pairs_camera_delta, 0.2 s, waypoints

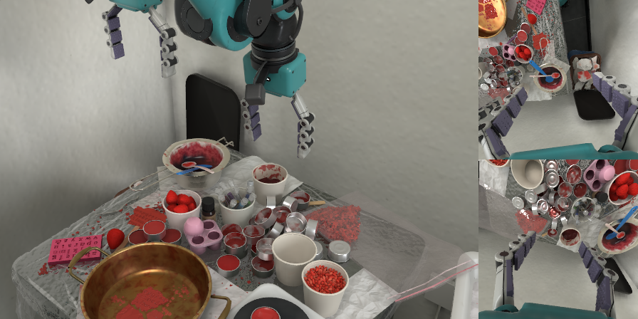R 66 -33 842, 9 74 66, -81 -33 48, 83. L -169 -163 882, 0 82 57, -79 -35 51, 116. Camera 629, 0 -82 -57

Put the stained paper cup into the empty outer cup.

R: position x=-6 y=+7 z=+62 rotation rx=+2.0 ry=+0.1 rz=-1.1 | L: position x=+0 y=+0 z=+0
